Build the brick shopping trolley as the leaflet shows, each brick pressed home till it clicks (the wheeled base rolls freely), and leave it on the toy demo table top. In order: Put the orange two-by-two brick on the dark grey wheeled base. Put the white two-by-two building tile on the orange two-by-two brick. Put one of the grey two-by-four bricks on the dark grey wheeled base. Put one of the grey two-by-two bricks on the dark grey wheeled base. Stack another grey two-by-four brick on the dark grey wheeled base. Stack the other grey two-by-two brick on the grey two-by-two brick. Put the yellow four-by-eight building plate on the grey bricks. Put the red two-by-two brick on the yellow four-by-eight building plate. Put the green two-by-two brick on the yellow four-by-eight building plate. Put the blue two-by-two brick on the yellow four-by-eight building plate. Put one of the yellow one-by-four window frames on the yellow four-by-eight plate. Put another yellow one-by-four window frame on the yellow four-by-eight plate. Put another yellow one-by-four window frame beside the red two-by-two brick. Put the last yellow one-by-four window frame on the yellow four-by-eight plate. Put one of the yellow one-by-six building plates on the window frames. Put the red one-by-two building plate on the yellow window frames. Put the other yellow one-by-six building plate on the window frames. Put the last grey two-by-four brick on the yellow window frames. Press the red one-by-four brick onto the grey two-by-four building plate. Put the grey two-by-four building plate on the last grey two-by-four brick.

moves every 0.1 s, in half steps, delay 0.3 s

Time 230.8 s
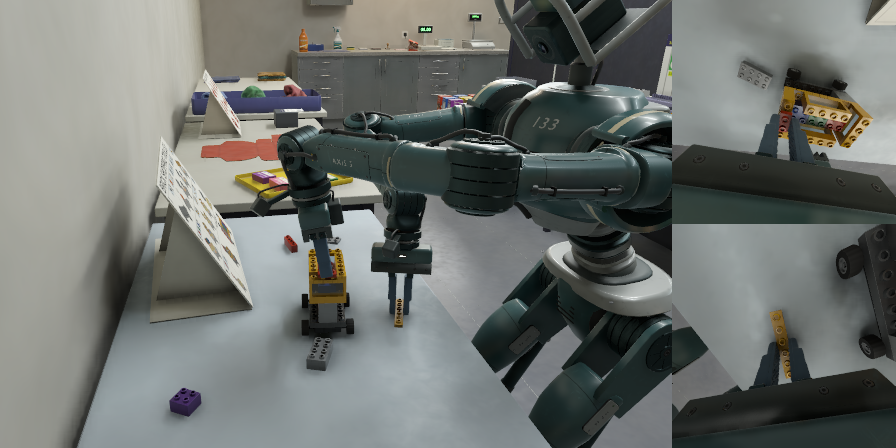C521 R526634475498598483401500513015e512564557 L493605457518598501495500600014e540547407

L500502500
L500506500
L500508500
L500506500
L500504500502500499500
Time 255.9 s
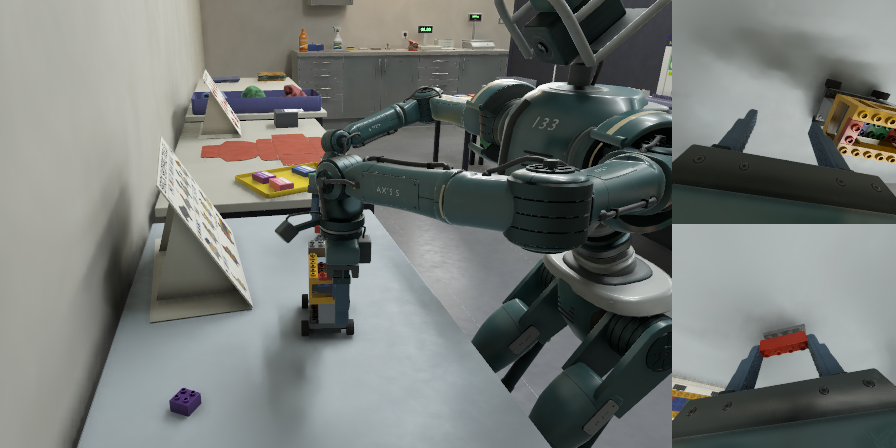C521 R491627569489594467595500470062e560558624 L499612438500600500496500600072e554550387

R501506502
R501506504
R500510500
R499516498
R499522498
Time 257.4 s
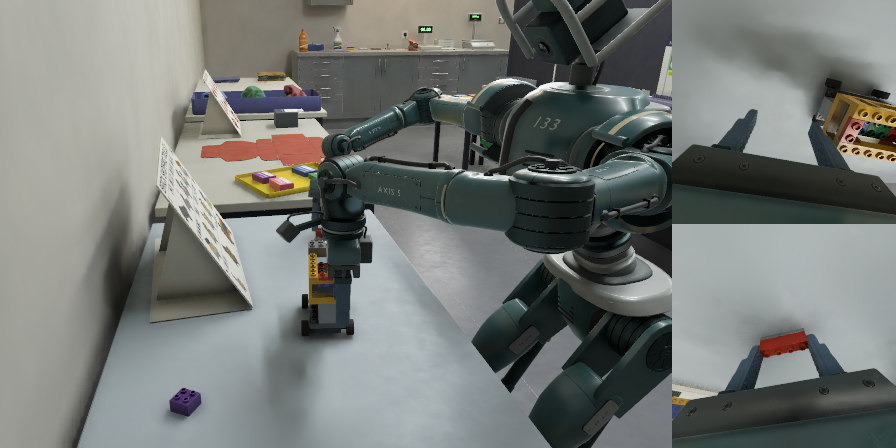C521 R491630569490594468595500470062e559559623 L499612438500600500496500600072e554550387

R500500500500500500510
hold
hold
hold
hold
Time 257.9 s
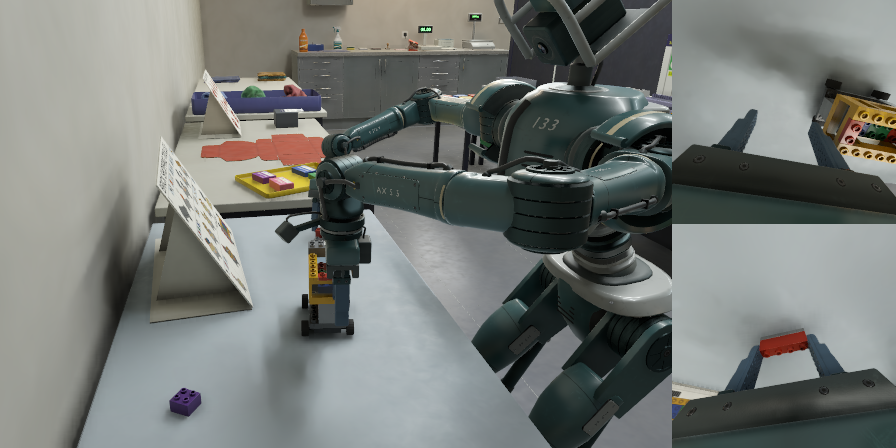C521 R491630569490594468595500470067e559559623 L499612438500600500496500600072e554550387

R498508494
R498514489
R497518488
R497518488498500501500
hold
hold
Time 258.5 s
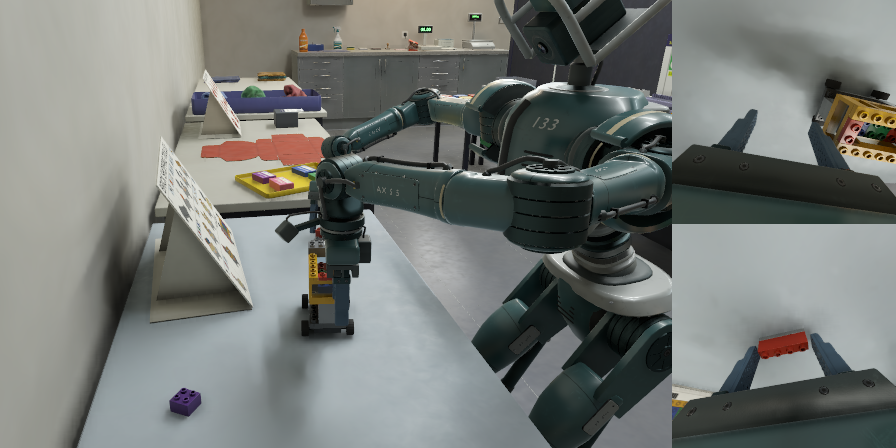C521 R491632568490594468595500470072e558559623 L499612438500600500496500600072e554550387

hold
R500500500500500500460
R500500500500500500460
R500500500500500500460
R500500500500500500490
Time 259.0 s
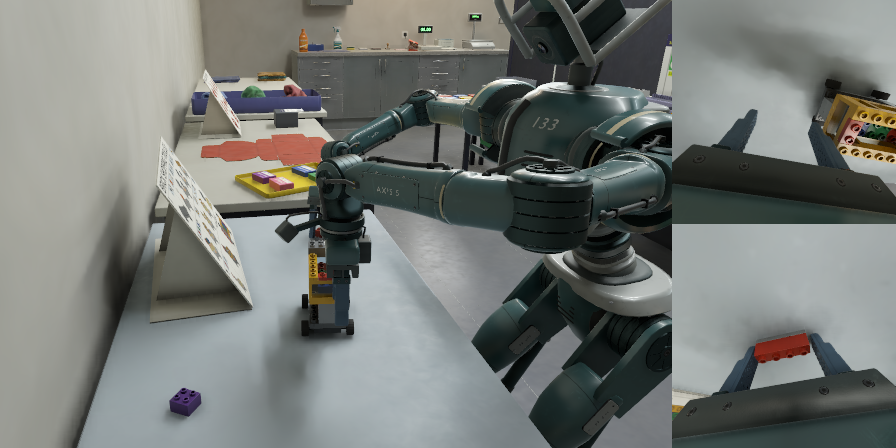C521 R491634566490594467595500470072e557560622 L499612438500600500496500600072e554550387

R500500500500500500490
R500500500500500500490
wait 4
R499486498
R499468496
R500448478500498500500
R501438456502496499500e484486494
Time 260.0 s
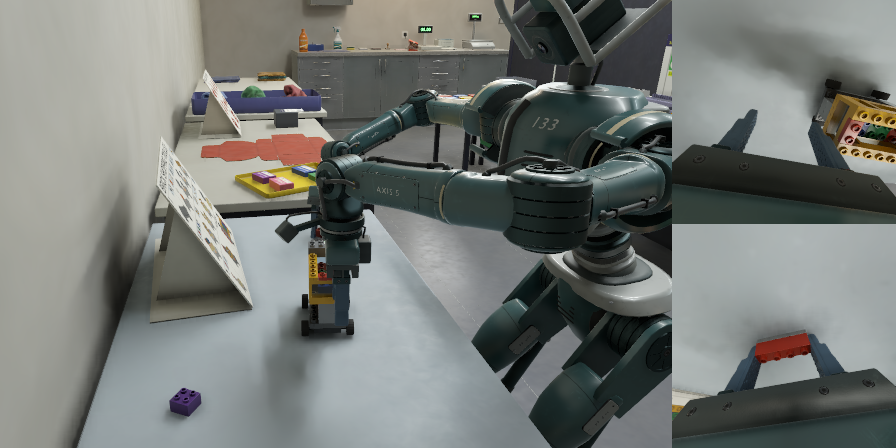C521 R491634566490594467595500470063e557560622 L499612438500600500496500600072e554550387

R499438428500492500500e463486484
R499448411500488500500e449488475
R501456402500486500500
R500460398500486500500
R500464398499486498500
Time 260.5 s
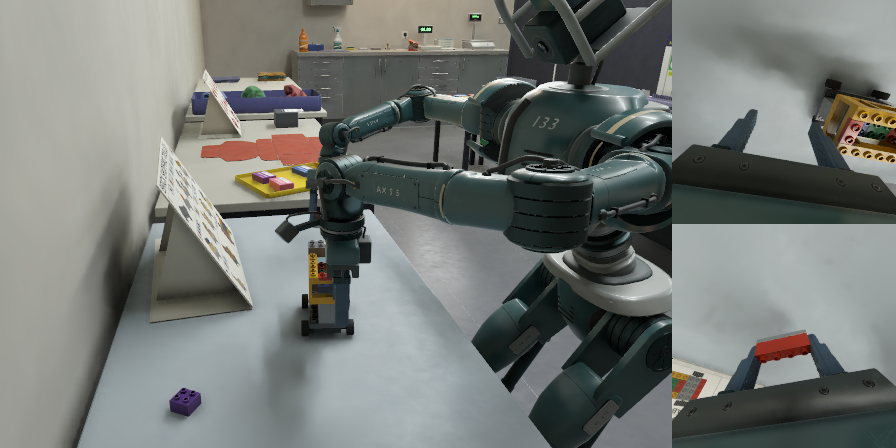C521 R491619554491594467597500474063e554557621 L499613438500600500496500600072e554550387

R499464399499486498500
R499462399500486500500
R502462400500486500500e440480437
R500458398498486501500e443476430
R500456401498486501500
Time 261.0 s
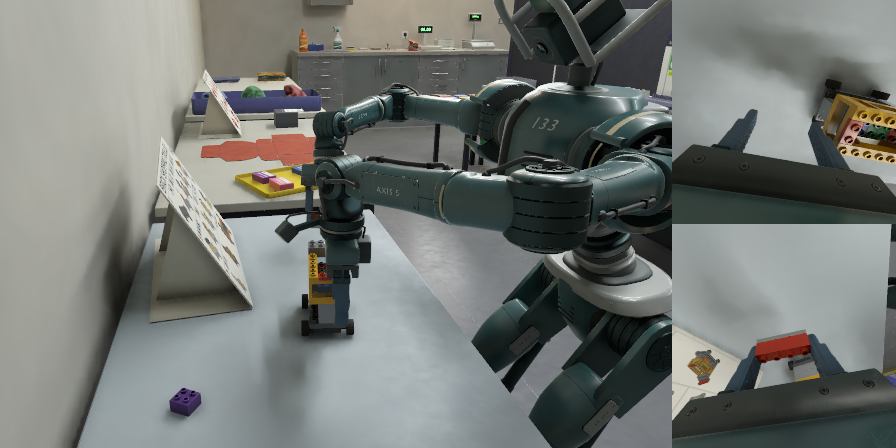C521 R490609527496594466599500487063e537555609 L499612438500600500496500600072e554550387

R500456401500486500500
R499460403500486500500
R499470411498490501500
R498484423498494501500
R498504451
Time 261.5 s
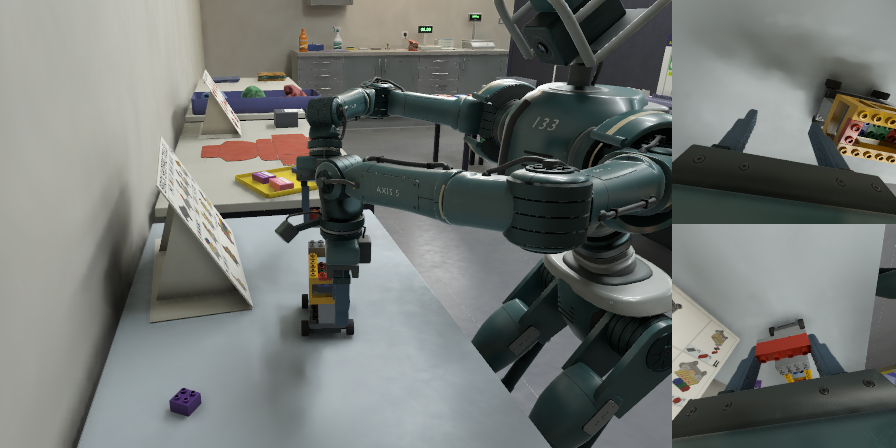C521 R491597499500594466600500500063e521549589 L499612438500600500496500600072e554550387

R500516476
R500514493
R500506500
hold
hold
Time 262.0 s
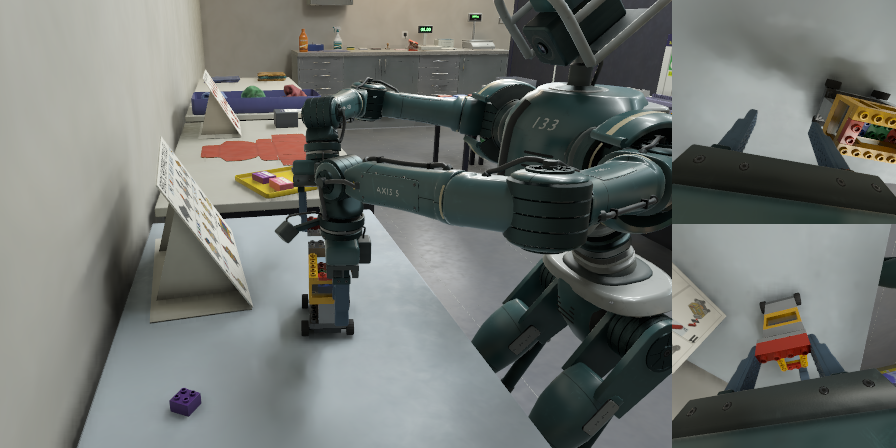C521 R490596485501594466600500504063e515548575 L499612438500600500496500600072e554550387

R500500500
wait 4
R501506502502500499500
R501512504
R499514503503500501500
R500510500
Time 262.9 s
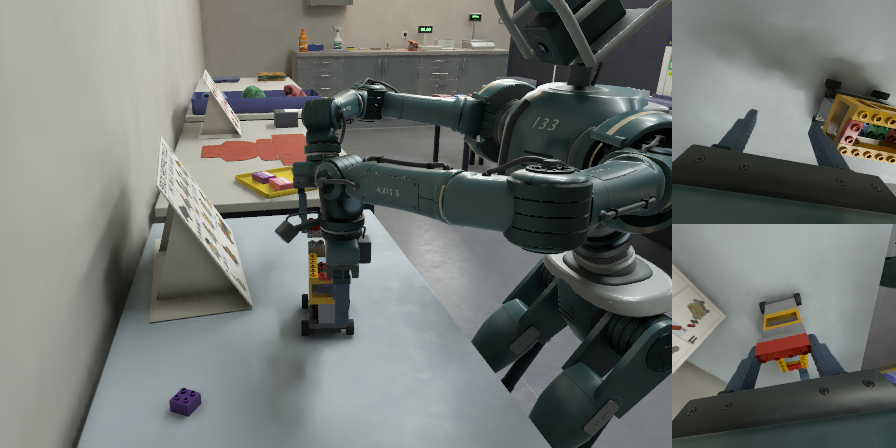C521 R490597485501594466600500504063e515549575 L499612438500600500496500600072e554550387

R502506499
R503504501
R501504502499500496500
R500504500500500493500
R500504500501498502500
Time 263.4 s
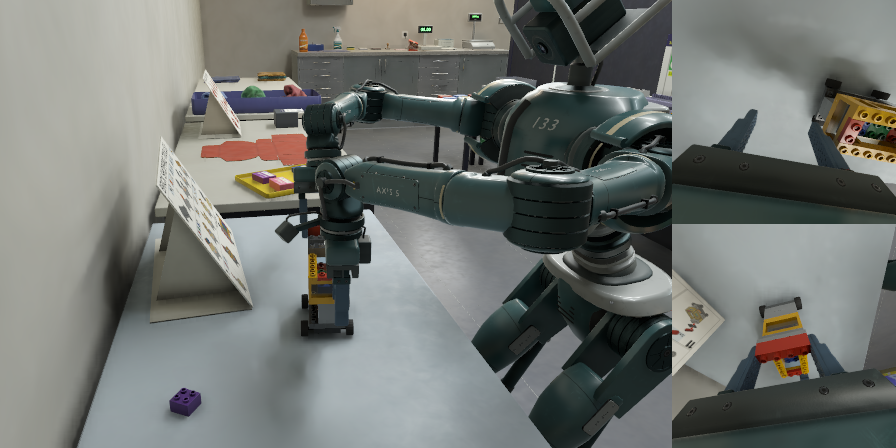C521 R491599485501594467600500504063e515549574 L499612438500600500496500600072e554550387

R500504500501498512500e504490509
R500504500500500507500
R500504500501500497500
R500504500501500494500
hold
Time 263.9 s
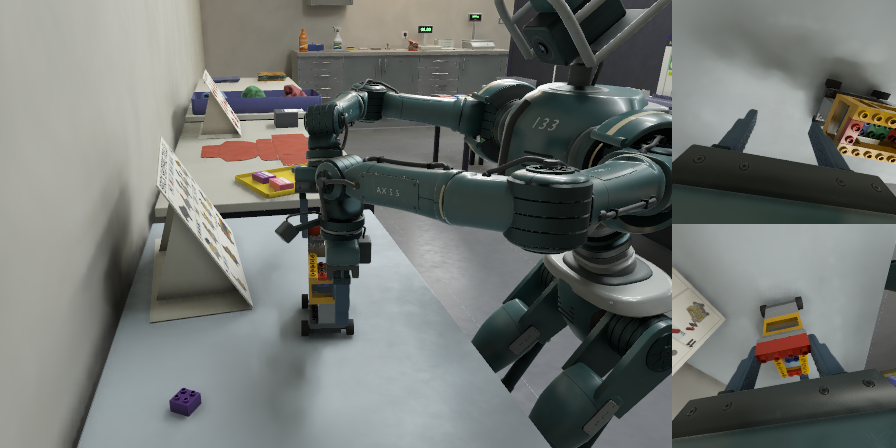C521 R491599485499594467600503505063e515549575 L499612438500600500496500600072e554550387

hold
R500506500502500492500
R500508500501500487500
R500508500501500502500
R500510500501500516500
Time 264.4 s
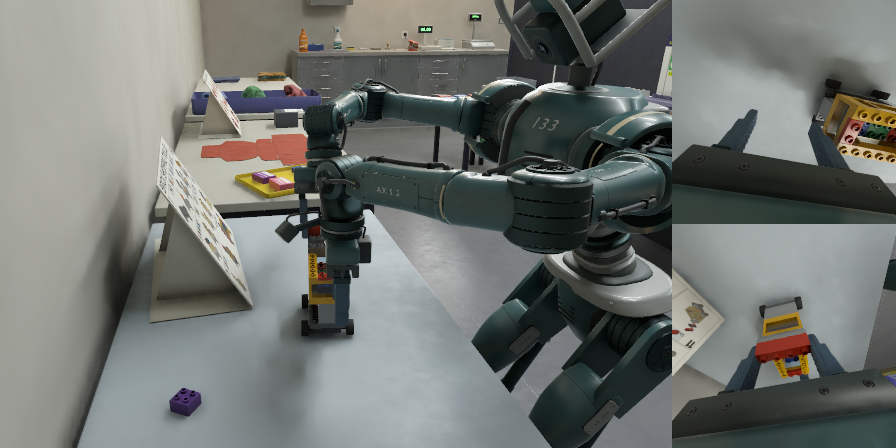C521 R491599485501594467600500504063e515549575 L499612438500600500496500600072e554550387

R500510500501500504500
R501508502501500487500
R500508500501500494500
R500508500502500511500
R501508502503500505500
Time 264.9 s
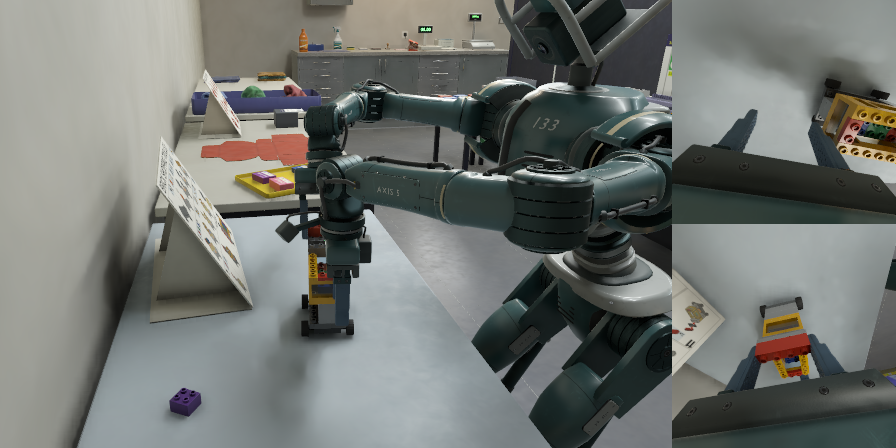C521 R491600485501594466600500504063e515549575 L499612438500600500496500600072e554550387

R498508501503500493500
R500508500502500496500
R501508502501500502500
hold
hold
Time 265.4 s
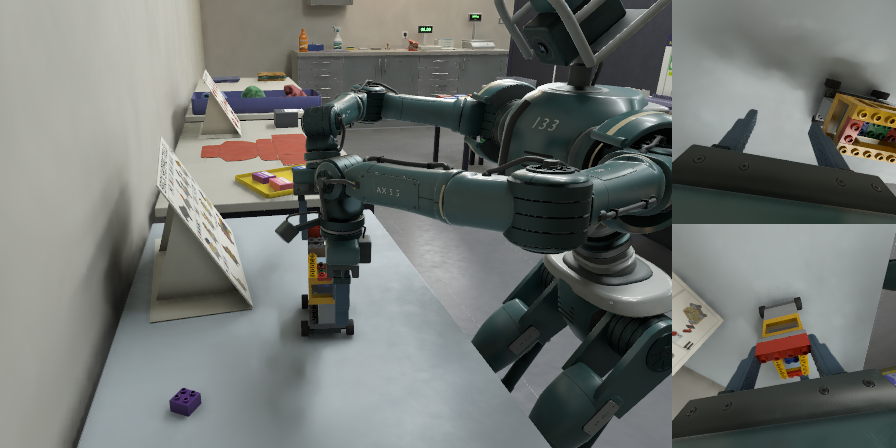C521 R490600485502594467600499504063e515549574 L499612438500600500496500600072e554550387

R500508500
hold
hold
hold
hold
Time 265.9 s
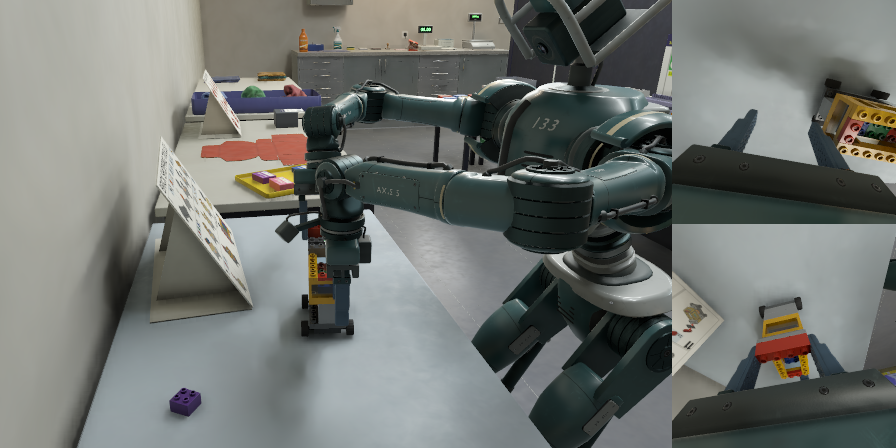C521 R491600485501594466600500504063e515549574 L499612438500600500496500600072e554550387

hold
hold
hold
R500506500
R500504500
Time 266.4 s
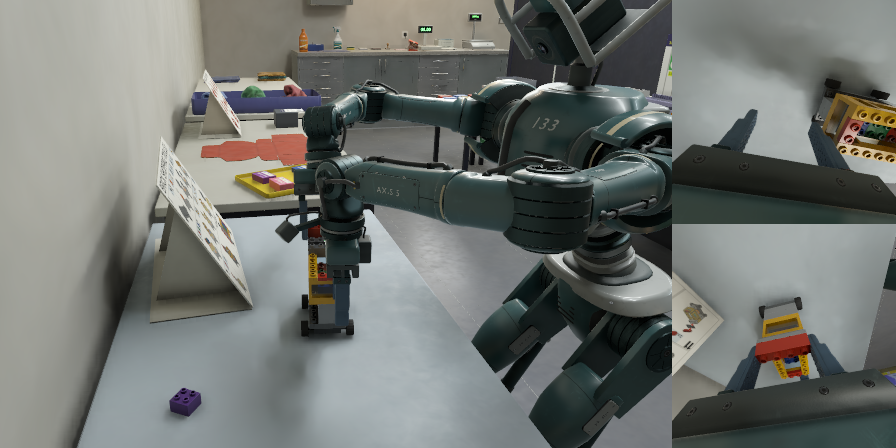C521 R491600485501594466600500504063e515549574 L499612438500600500496500600072e554550387

R500502500
R500500500500500500510
R500500500500500500509
hold
hold
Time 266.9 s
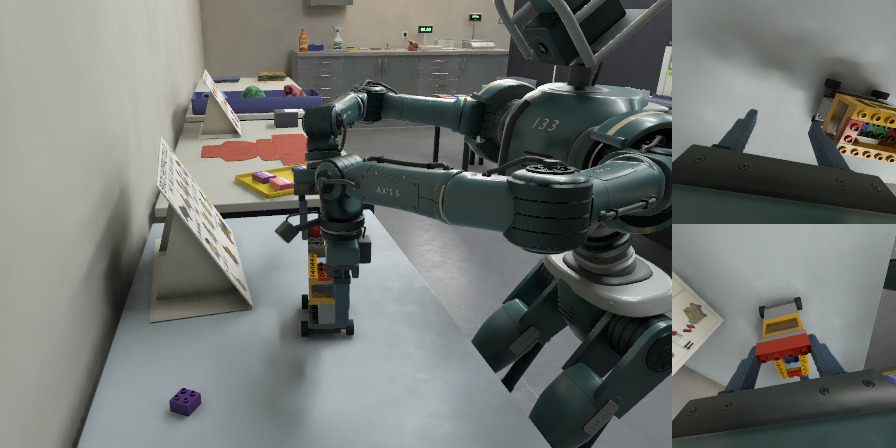C521 R491600485501594467600500504063e515549574 L499612438500600500496500600072e554550387

hold
hold
R500498500 L500498500
R500488500 L500486500
R500474500 L503468501e501476502
